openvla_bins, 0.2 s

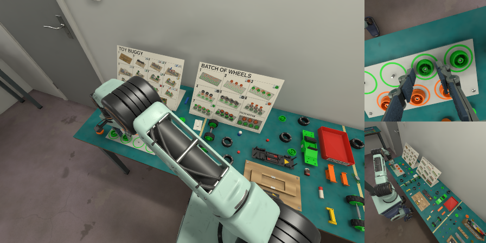R -304 71 829, 0 57 82, -94 -28 19, 46. Base. Camera 767, 0 -57 -82

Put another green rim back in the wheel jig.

131 115 110 128 128 128 85 128 128 128
